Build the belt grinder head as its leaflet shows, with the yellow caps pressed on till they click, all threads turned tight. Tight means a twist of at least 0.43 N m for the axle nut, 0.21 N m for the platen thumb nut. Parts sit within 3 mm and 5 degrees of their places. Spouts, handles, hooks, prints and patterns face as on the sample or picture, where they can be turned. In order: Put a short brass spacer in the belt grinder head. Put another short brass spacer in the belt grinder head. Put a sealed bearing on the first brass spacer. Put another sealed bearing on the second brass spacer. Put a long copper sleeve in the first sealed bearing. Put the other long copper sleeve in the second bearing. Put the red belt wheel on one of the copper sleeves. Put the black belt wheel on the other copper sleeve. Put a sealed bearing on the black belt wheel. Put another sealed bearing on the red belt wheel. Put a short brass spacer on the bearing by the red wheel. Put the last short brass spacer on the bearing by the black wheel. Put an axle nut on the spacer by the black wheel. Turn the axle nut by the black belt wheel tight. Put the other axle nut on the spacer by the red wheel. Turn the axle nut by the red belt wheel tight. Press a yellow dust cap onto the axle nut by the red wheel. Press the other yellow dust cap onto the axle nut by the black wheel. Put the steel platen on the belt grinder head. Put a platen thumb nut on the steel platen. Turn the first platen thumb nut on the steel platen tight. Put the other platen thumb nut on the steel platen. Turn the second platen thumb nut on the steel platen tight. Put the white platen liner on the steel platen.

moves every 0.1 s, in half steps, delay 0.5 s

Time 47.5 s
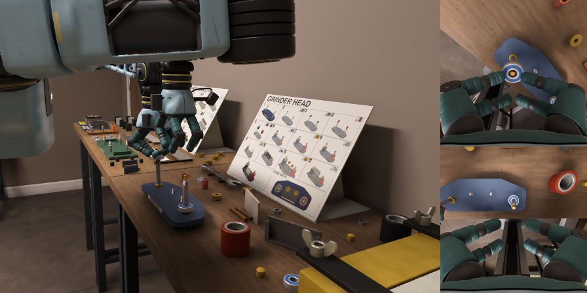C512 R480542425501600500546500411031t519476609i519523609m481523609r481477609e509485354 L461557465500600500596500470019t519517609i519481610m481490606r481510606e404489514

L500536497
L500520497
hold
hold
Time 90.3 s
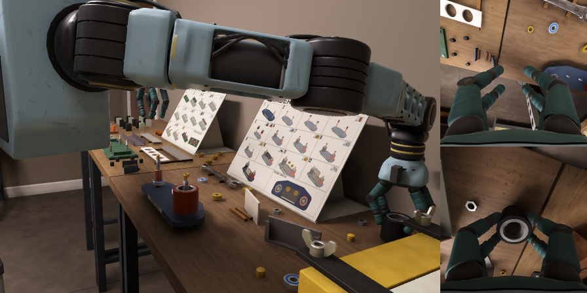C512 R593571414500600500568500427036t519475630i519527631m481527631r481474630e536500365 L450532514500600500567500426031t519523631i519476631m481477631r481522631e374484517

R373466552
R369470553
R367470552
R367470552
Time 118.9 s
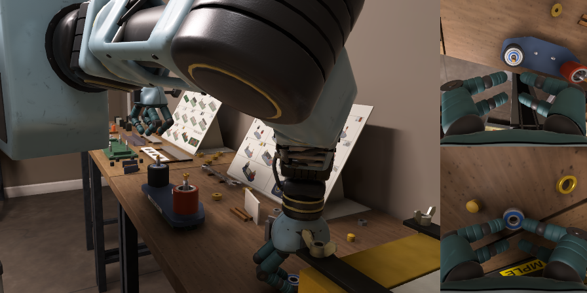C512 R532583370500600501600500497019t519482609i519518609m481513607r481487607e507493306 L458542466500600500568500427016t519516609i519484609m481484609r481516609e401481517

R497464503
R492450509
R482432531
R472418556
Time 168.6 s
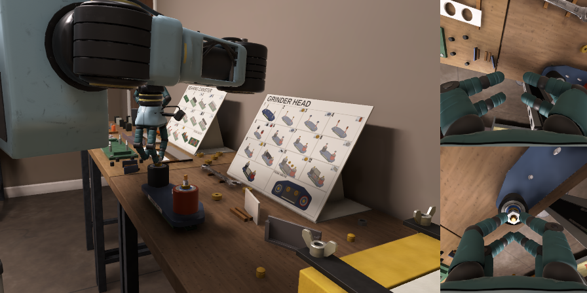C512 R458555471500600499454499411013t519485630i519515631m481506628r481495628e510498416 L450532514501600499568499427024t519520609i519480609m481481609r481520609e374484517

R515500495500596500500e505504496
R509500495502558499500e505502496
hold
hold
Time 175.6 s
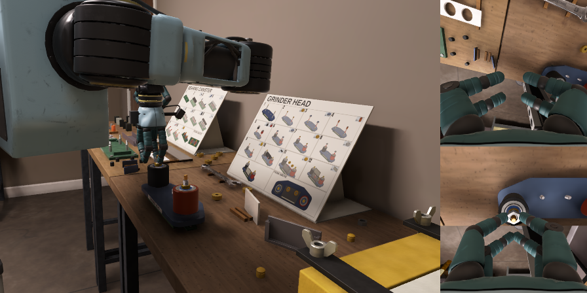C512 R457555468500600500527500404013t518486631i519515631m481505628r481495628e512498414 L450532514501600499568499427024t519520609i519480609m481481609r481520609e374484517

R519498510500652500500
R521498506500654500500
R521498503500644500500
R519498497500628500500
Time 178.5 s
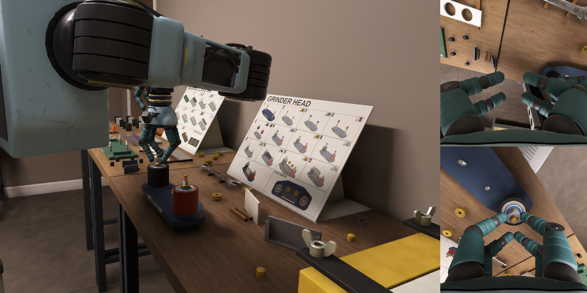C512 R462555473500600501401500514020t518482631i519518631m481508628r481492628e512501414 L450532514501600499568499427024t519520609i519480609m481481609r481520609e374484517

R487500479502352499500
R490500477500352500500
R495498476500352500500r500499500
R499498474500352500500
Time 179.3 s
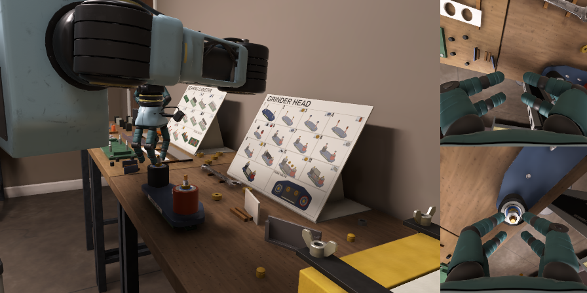C512 R457555470500600501486501401026t518479631i519522631m481521631r481480631e512498415 L450532514501600499568499427024t519520609i519480609m481481609r481520609e374484517

R518498484502352499500
R521498490499352498500
R522498494499352498500
R523500499499352498500
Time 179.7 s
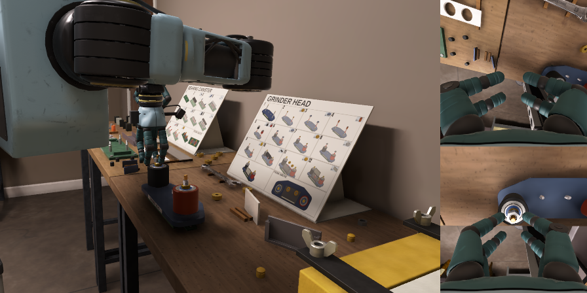C512 R458555466500600501564501423026t518479631i519522631m481521631r481479631e514497413 L450532514501600499568499427024t519520609i519480609m481481609r481520609e374484517

R521500503500350500500
R519500507500350500500
R518498511502350499500
R513498515502352499500
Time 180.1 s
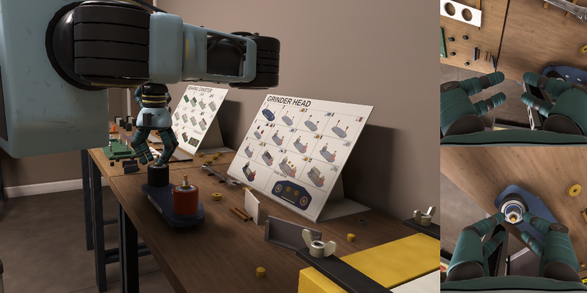C512 R462555465500600500600500496026t518479631i519522631m481521631r481479631e516495411 L450532514501600499568499427024t519520609i519480609m481481609r481520609e374484517

R509498516502354499500
R506498516500368500500
R502498514500388500500
R499500508500426500500
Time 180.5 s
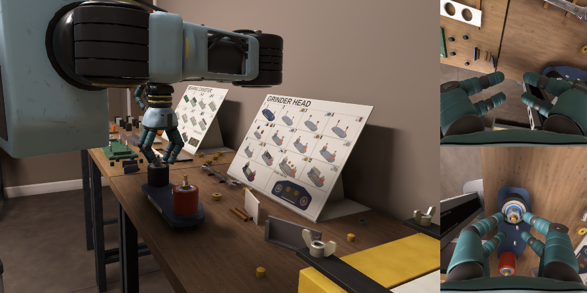C512 R465555466500600500569500572026t518479631i519522631m481521631r481479631e517495410 L450532514501600499568499427024t519520609i519480609m481481609r481520609e374484517

R500500503
hold
hold
R500498497
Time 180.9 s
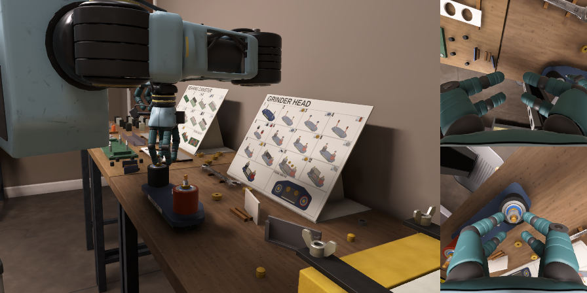C512 R466555469500600500501500600026t518479631i519522631m481521631r481479631e516494411 L450532514501600499568499427024t519520609i519480609m481481609r481520609e374484517

hold
R499498498500496500500t500505500i500494500m500496500r500504500
R499500498500488500500
R500500500500486500500t500505500m500496500r500504500
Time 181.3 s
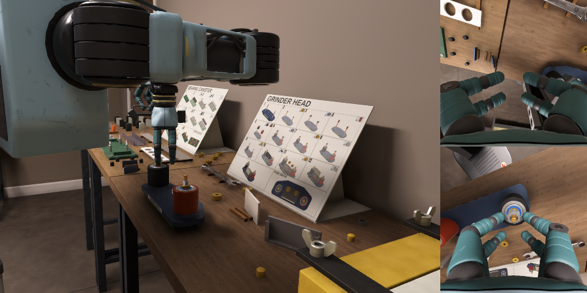C512 R466555470500600500484500599026t518479631i519522631m481521631r481479631e516494411 L450532514501600499568499427024t519520609i519480609m481481609r481520609e374484517

R500500500502486499500t500505500i500494500m500496500r500504500
R500500500502490499500t500501500i500499500m500496500r500504500
R499500498500492500500m500496500r500504500
R499500498500494500500m500496500r500504500
R499500498500494500500t500502499i500498499m500498500r500502500
R499498496500512500500t500507497i500489496m500493497r500507497
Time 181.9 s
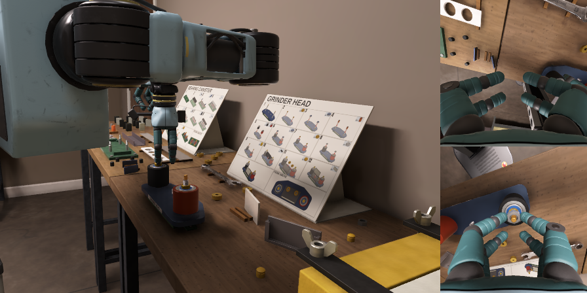C512 R466555470500600500478500598017t518484631i519517631m481517631r481483631e516494411 L450532514501600499568499427024t519520609i519480609m481481609r481520609e374484517

R501498492500544500500t500513495i500481492m500485493r500514493
R500498484500582500500t500516493i500476489m500480490r500520490
R499498480500616500500m500485492r500515492
R495498476500638500500
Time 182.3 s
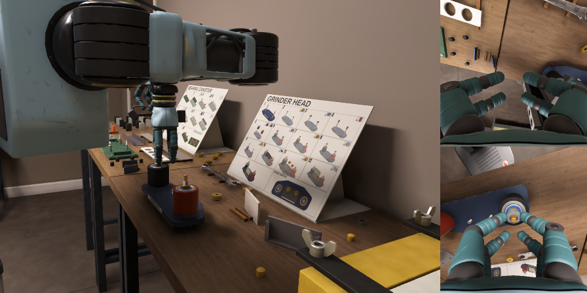C512 R466555470500600500474500597017t518484631i519517632m481513631r481487631e515494412 L450532514501600499568499427024t519520609i519480609m481481609r481520609e374484517

R490498477500648500500
R486498478501652502500e503510497
R481498482501652502500e500512500 Le503496500
R480498486501652502500
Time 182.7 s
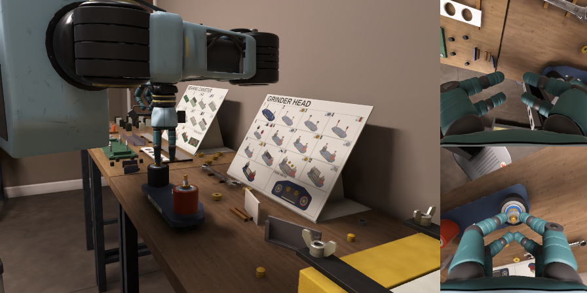C512 R466555469500600500501500600013t518485631i519515631m481505628r481494628e516494411 L450532514501600499568499427024t519520609i519480609m481481609r481520609e374484517

R478498490500652500500
R478498496500654500500
R477498501500654500500
R478498506501654502500
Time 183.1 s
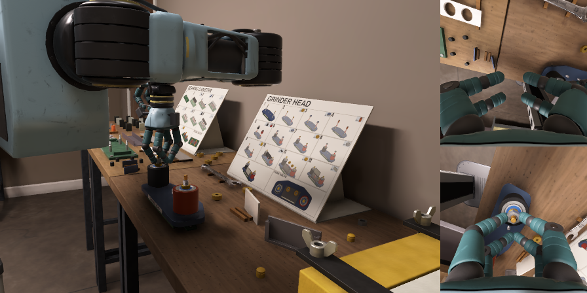C512 R465556466500600500574500568013t518485630i519515631m481505628r481494628e517495410 L450532514501600499568499427024t519520609i519480609m481481609r481520609e374485517

R479498510501652502500
R482498513503652500500
R488498516500652500500
R492498518500652500500
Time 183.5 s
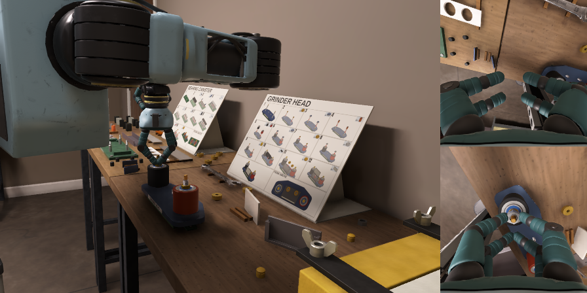C512 R461556465500600500599500488013t518485630i519515631m481505628r481494628e515496412 L450532514501600499568499427024t519520609i519480609m481481609r481520609e374484517

R496498520500652500500
R501498520502652499500
R506498519502654499500
R510498518503654500500
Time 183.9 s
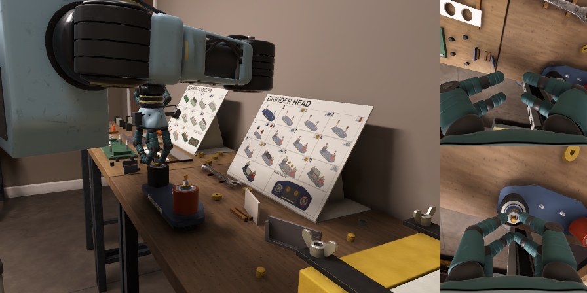C512 R458556467500600500556500417013t518485630i519515631m481505628r481494628e513498414 L450532514501600499568499427024t519520609i519480609m481481609r481520609e374484517

R515498514503654500500
R518498511501652502500
R521498506500652500500e503516495
R521498503500644500500
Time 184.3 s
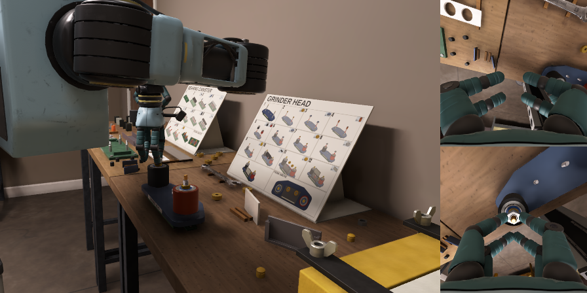C512 R457556470500600500474500403013t518485630i519515631m481505628r481494628e511499416 L450532514501600499568499427024t519520609i519480609m481481609r481520609e374484517

R520498499500628500500
R513498497500596500500
R507498496500556500500
hold
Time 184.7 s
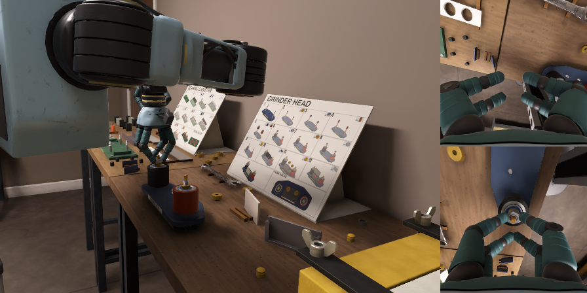C512 R460556473500600500410500457013t518485630i519515631m481505628r481494628e511500415 L450532514501600499568499427024t519520609i519480609m481481609r481520609e374484517

hold
hold
hold
R500496497500498500500t500511496i500482492m500490495r500510495
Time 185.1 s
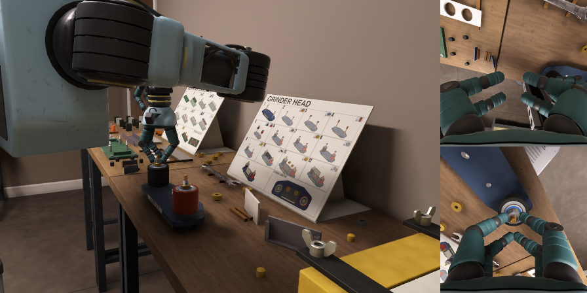C512 R463556474500600500403500523013t518485630i519515631m481505628r481494628e512502414 L450532514501600499568499427024t519520609i519480609m481481609r481520609e374484517

R499496498500490500500t500504499i500494498m500497499r500503499
R493498498502464499500t500499500i500501500m500501500r500499500
R490498498502434499500t500497500i500503500m500503500r500497500
R485498498500400500500t500495500i500505500m500505500r500495500
R482498494499376498500t500494500i500505500m500510502r500490502
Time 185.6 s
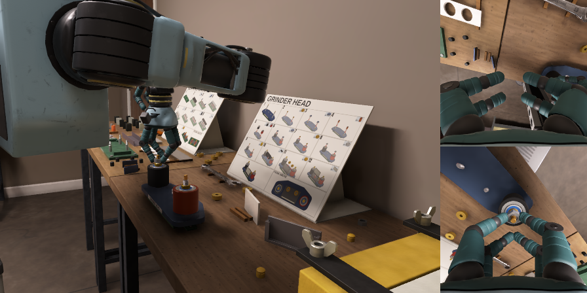C512 R463556474500600500404500529013t518485630i519515631m481505628r481494628e512502414 L450532514501600499568499427024t519520609i519480609m481481609r481520609e374484517

R479498491499360498500t500496500m500511502r500490502
R480500486500354500500t500499500m500509502r500491502
R481500482500352500500m500506501
R486500478500350500500r500496501
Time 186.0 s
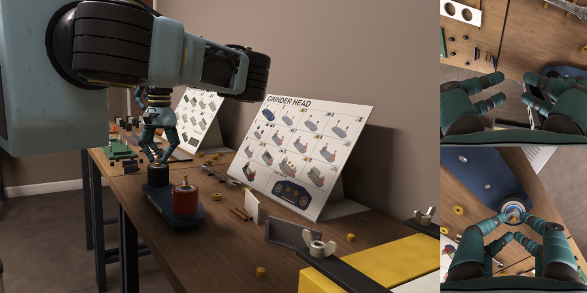C512 R462556474500600501400500507018t518483631i519517631m481508628r481492628e511501415 L450532514501600499568499427024t519520609i519480609m481481609r481520609e374484517

R490498477500350500500m500502501
R495498476500350500500
R500500476500352500500
R505500475500352500500m500501500
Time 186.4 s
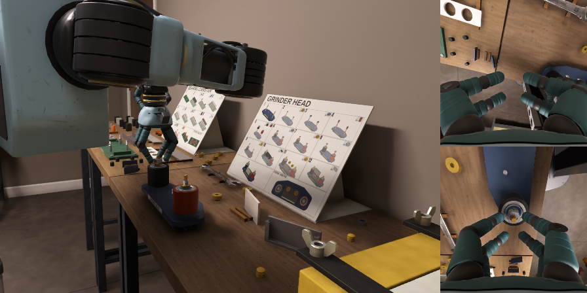C512 R459556473500600500424500435027t518478631i519521631m481518630r481482630e510499416 L450532514501600499568499427024t519520609i519480609m481481609r481520609e374484517

R509500477500352500500
R513498478499350498500
R517498483499350498500
R519500486500350500500
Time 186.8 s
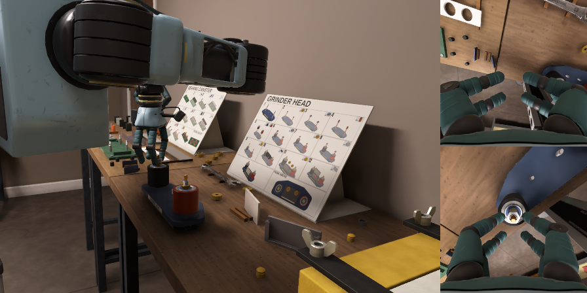C512 R457556469500600500498500400026t518479631i519522631m481520631r481480631e512498415 L450532514501600499568499427024t519520609i519480609m481481609r481520609e374484517

R521500490500352500500
R522500494500352500500
R521498500500352500500
R521498503500350500500
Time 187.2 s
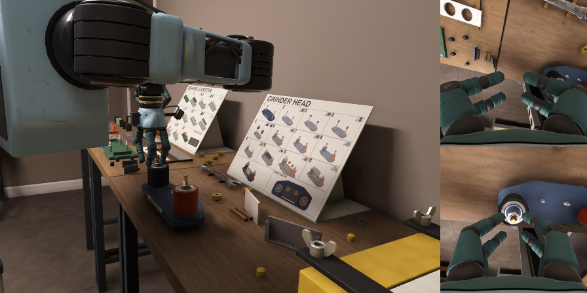C512 R459556466500600500573500432026t518479631i519522631m481521631r481480631e514496413 L450532514501600499568499427024t519520609i519480609m481481609r481520609e374484517

R519500507500350500500
R518500511500350500500
R513500515502350499500
R509498516502354499500
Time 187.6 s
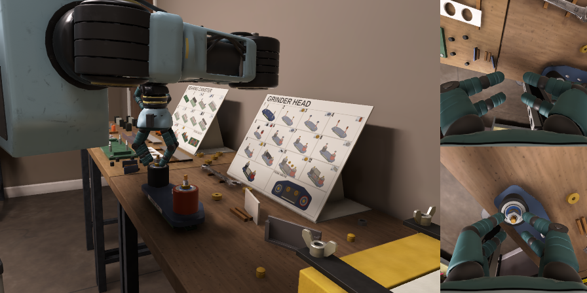C512 R462556465500600500600500509026t518479631i519522631m481521631r481480631e516495411 L450532514501600499568499427024t519520609i519480609m481481609r481520609e374484517

R504498517502368499500
R502498514500388500500
R499498508500426500500
R500500503500460500500
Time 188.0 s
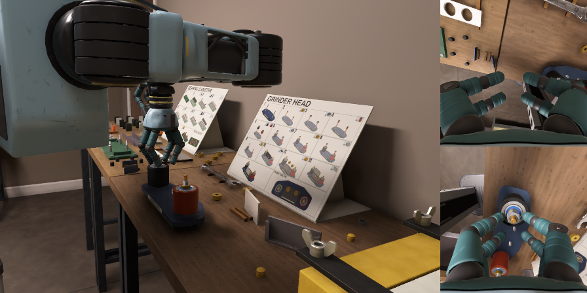C512 R465556467500600500560500580026t518479631i519522631m481521631r481480631e517495410 L450532514501600499568499427024t519520609i519480609m481481609r481520609e374484517

hold
hold
hold
hold
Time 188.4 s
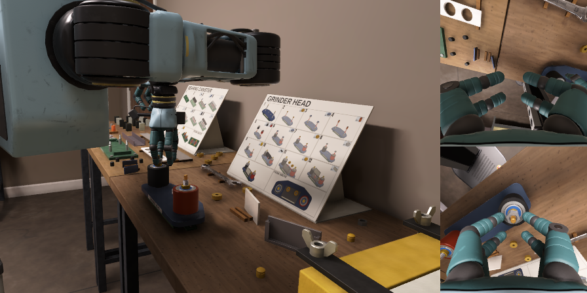C512 R466556470500600500492500600026t518479631i519522631m481521631r481480631e516494411 L450532514501600499568499427024t519520609i519480609m481481609r481520609e374484517

R499498498500494500500t500504500i500494499m500495500r500504500
R499498498500488500500
R499498498500488500500t500505500i500494500r500504500
R499498498500490500500t500505500i500495500m500495500r500504500
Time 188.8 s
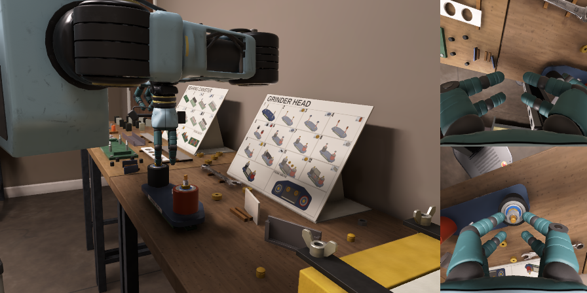C512 R466556470500600500481500598026t518479631i519522631m481521631r481480631e515494411 L450532514501600499568499427024t519520609i519480609m481481609r481520609e374484517

R500498497500492500500i500496500m500495500r500504500
R500498497500494500500t500499500i500501500r500504500
Rm500495500r500504500
R499500496502502499500r500504500
R499500493502528499500t500509497i500487495m500490496r500509496
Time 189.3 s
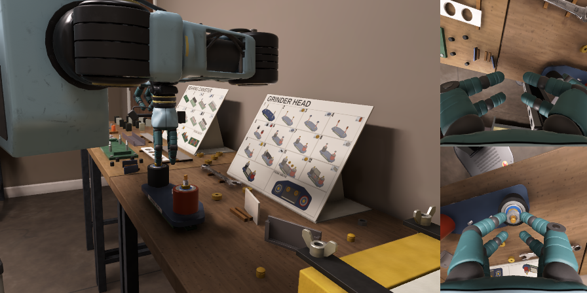C512 R466556470500600500476500597017t518483631i519517631m481517631r481483631e515494412 L450532514501600499568499427024t519520609i519480609m481481609r481520609e374484517

R499500487500562500500t500523490i500467483m500473483r500527484
R500500482500600500500t500532481i500455466m500461467r500539468
R497498479500628500500t500534478i500453461m500462465r500538466
R493498477500644500500
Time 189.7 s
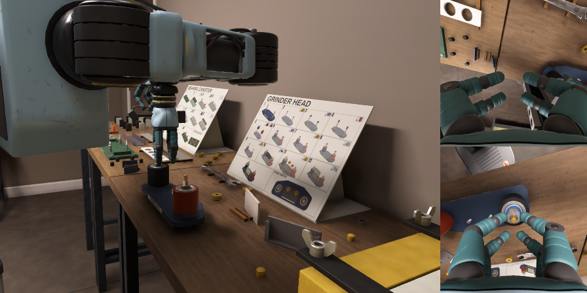C512 R466556470500600500473500596019t518483631i519517631m481512631r481487631e515494412 L450532514501600499568499427024t519520609i519480609m481481609r481520609e374484517

R489498478501650502500
R484498479501652502500
R483498483501652502500
R478498487500652500500
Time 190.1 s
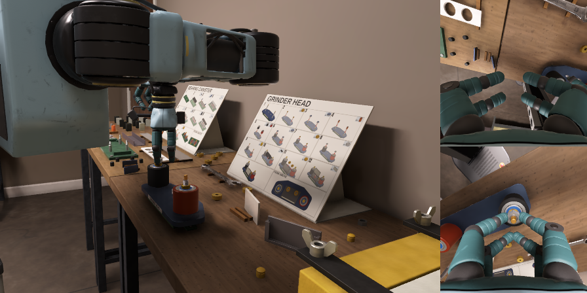C512 R466556469500600500509500600012t518486630i519514631m481504628r481495628e516494411 L450532514501600499568499427024t519520609i519480609m481481609r481520609e374484517

R477498491500652500500e489516509
R476498497500654500500e489516509
R477498501501654502500e488516510
R478498506501654502500e486510512
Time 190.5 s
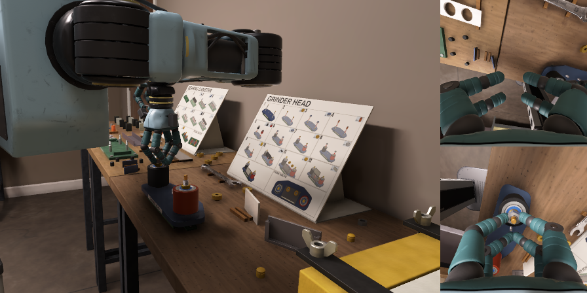C512 R464556466500600501580500560012t518486630i519514631m481504628r481495628e517495410 L450532514501600499568499427024t519520609i519480609m481481609r481520609e374484517

R482498510501652502500
R485498513500652500500 L500498497
R488498516502650499500
R492498515502636499500
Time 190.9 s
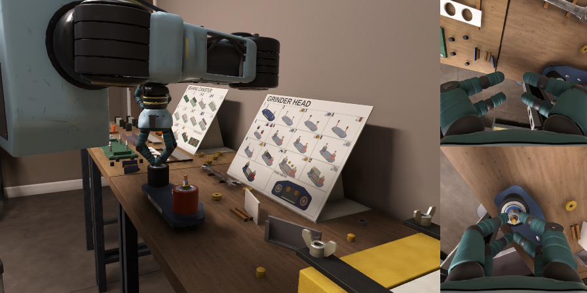C512 R461556465501600500598499479012t518486630i519514631m481504628r481495628e515497412 L450532514501600499568499427024t519520609i519480609m481481609r481520609e374484517

R496498514503620500500
R499498511503604500500
R501498510501594502500
R502498509500580500500
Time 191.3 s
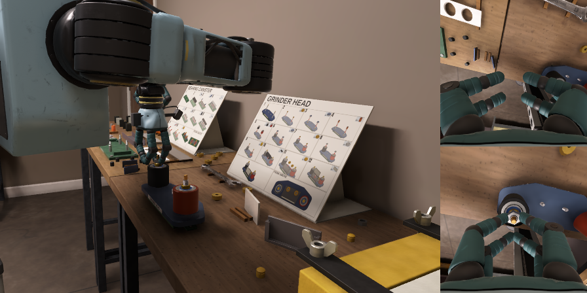C512 R458556467500600500548500412012t518486630i519514631m481504628r481495628e512498414 L450532514501600499568499427024t519520609i519480609m481481609r481520609e374483517

R502498506500568500500
R501498504502558499500
R503498503502550499500
R501498502502544499500
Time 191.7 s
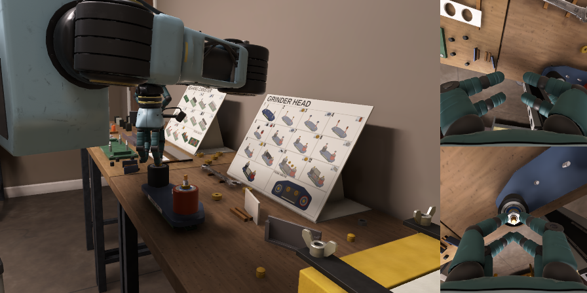C512 R457556470500600500482500402012t518486630i519514631m481504628r481495628e511499415 L450532514501600499568499427024t519520609i519480609m481481609r481520609e374483517

R501498502501538502500
R501498502501534502500
R500498500501528502500
R500498500502520499500t503532479i499453460
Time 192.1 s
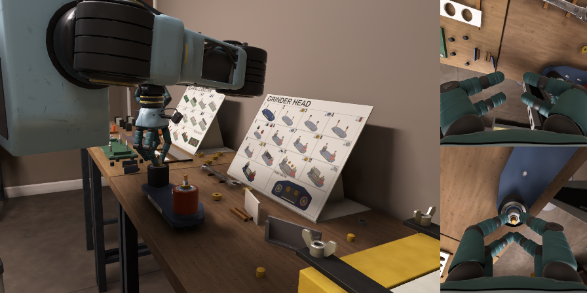C512 R458556472500600500446500416012t517486630i519514631m481504628r481495628e510500416 L450532514501600499568499427024t519520609i519480609m481481609r481520609e374483517

hold
hold
R497498497500504500500i499453460
Ri499453460
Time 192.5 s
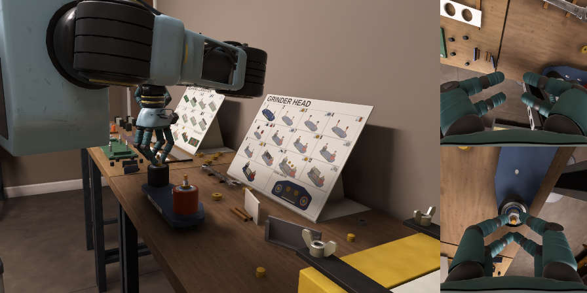C512 R459556472500600500430500428012t516486630i519514631m481504628r481495628e510500416 L450532514501600499568499427024t519520609i519480609m481481609r481520609e373483517

Ri498453460
R499498498500506500500i498453460
R499498498500514500500i498453460
R500498500502520499500i498453460
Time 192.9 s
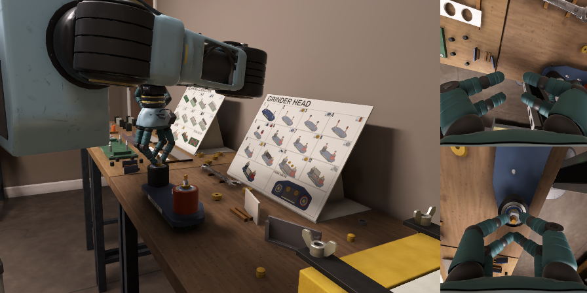C512 R459556472500600500426500433012t517486630i519514631m481504628r481495628e510500416 L450532514501600499568499427024t519520609i519480609m481481609r481520609e373483517

R500498500503524500500i498453460
R502498499503522500500i498453459
Rt503533479i498453459
R500498497500510500500i498453460
Ri498453459
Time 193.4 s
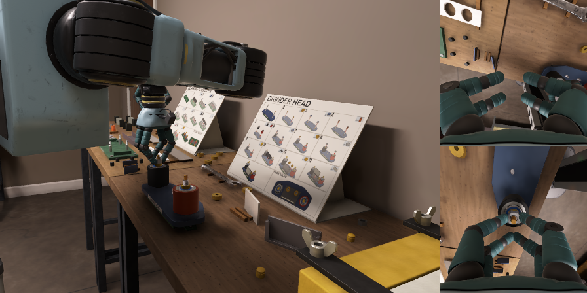C512 R459556473500600500423500436012t517486630i519514631m481504628r481495628e510500416 L450532514501600499568499427024t519520609i519480609m481481609r481520609e373483517

Ri498453460
Ri498453459
Rt502526486i498461473m500470477r500530477
Rt501510497i499485494m500489494r500512494
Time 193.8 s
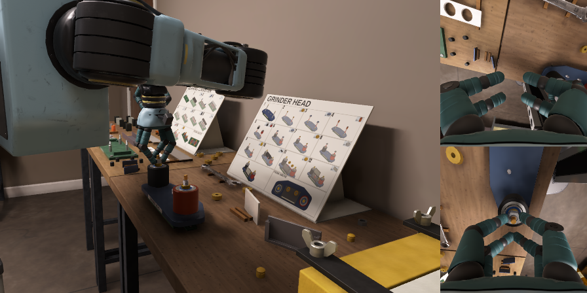C512 R459556473500600501418500442013t517486630i519514631m481504628r481495628e510500415 L450532514501600499568499427024t519520609i519480609m481481609r481520609e373483517

R499496498t500499500i500501500m500501500r500499500
Rt500497500i500503500m500503500r500497500
Rt500495500i500505500m500504500r500495500
Rt501493500i500506500m500511502r500489502
Rt502493500m500512502r500489502
Rt502498500i500503500m500511502r500490502
Rm500508501r500493501
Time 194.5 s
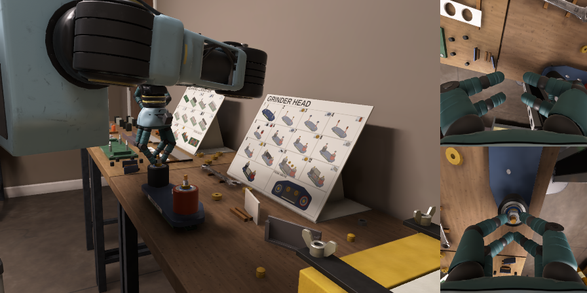C512 R459556473500600500418500443017t516484631i519516631m481506628r481493628e510500416 L450532514501600499568499427024t519520609i519480609m481481609r481520609e374483517

Rm500505501r500496501
Ri500499500
hold
R500494497
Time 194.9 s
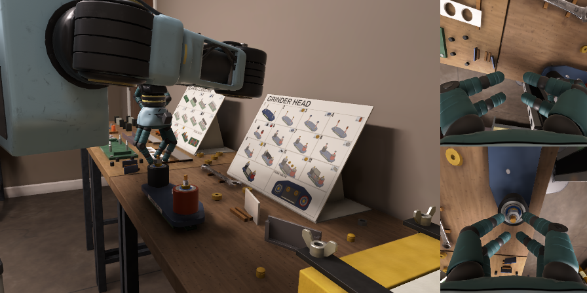C512 R459556473500600500417500444030t518476631i519522631m481516630r481484630e510500416 L450532514501600499568499427024t519520609i519480609m481481609r481520609e374483517

R503480495r500499500
R508464491500502500500
R534448475500512500500
R562438459500524500500
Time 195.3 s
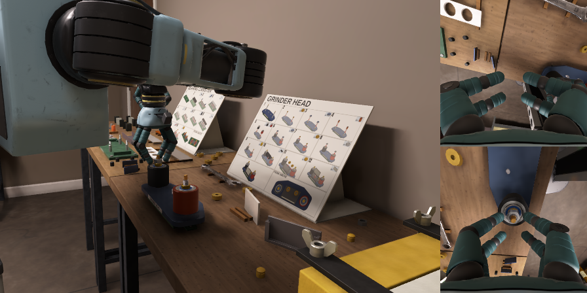C512 R459556473500600500417500444028t518478631i519522631m481521631r481479631e510500416 L450532514501600499568499427024t519520609i519480609m481481609r481520609e374483517

R591442440500534500500
R608452430500540500500
R616462423500544500500
R620466422500546500500
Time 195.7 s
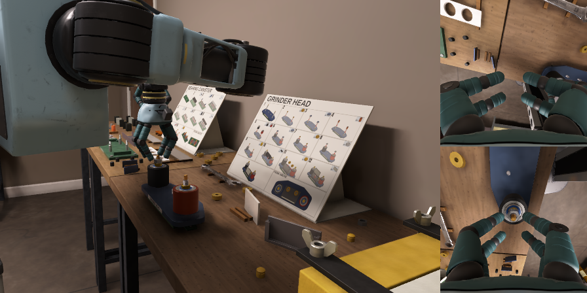C512 R461551472500600500416500446028t518478631i519522631m481522631r481478631e512498415 L450532514501600499568499427024t519520609i519480609m481481609r481520609e374483517

R617466422497546500500
R619466423497546500500
R619466423497546500500
R620466425499546498500
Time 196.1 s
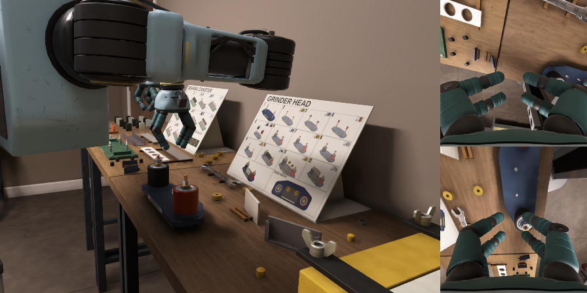C512 R477543462500600501407500464028t518478631i519522631m481522631r481478631e524495402 L450532514501600499568499427024t519520609i519480609m481481609r481520609e374483517

R623470428499548498500
R622474433499548498500
R626478441499548498500
R631482450500548500500
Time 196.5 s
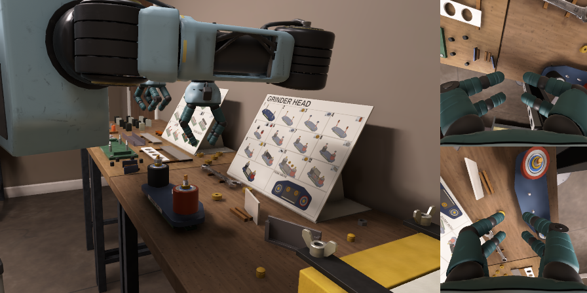C512 R496538450500600501401500489028t518478631i519522631m481522631r481478631e533493383 L450532514501600499568499427024t519520609i519480609m481481609r481520609e373484517

R633488458500548500500
R634492465499548498500
R634496471499546498500
R634498474499546498500
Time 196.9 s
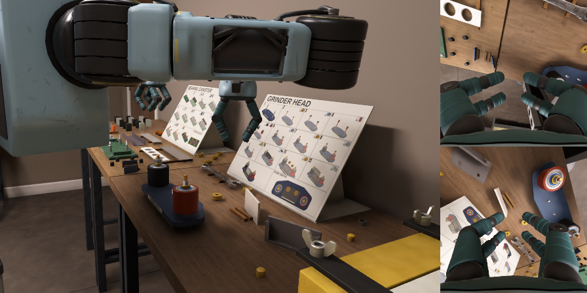C512 R516533440500600501401500516028t518478631i519522631m481522631r481478631e536492367 L450532514501600499568499427024t519520609i519480609m481481609r481520609e373484517

R635500475499546498500
R636500477499548498500
R635504478500548497500
R633512480500546497500
